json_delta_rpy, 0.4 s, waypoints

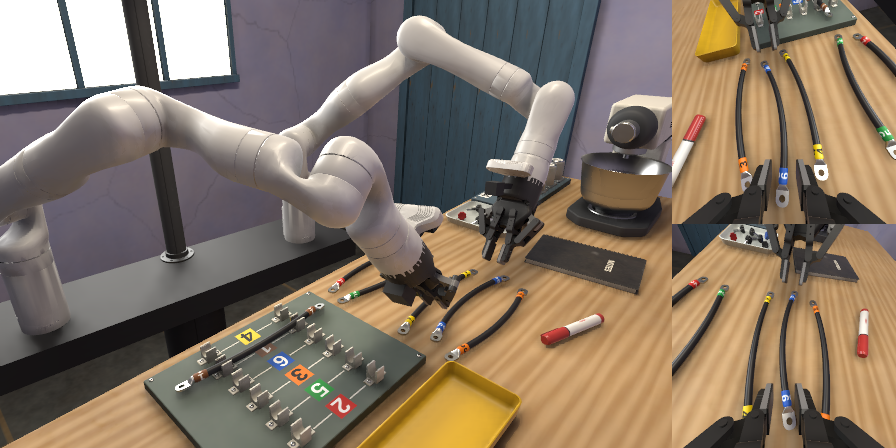R 684 170 69, 0 64 -77, 97 20 16, 23. L 659 392 70, 10 -56 -83, -99 5 -15, 26. Camera 1055 -333 469, -71 57 -41, 63 78 0

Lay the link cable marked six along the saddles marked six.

{"right": {"position": {"x": 2.4, "y": 3.3, "z": -3.0}, "rotation": {"roll": 0.3, "pitch": -0.3, "yaw": -0.4}}, "left": {"position": {"x": 1.6, "y": 3.4, "z": -2.1}, "rotation": {"roll": 0.1, "pitch": -0.1, "yaw": 0.1}}}
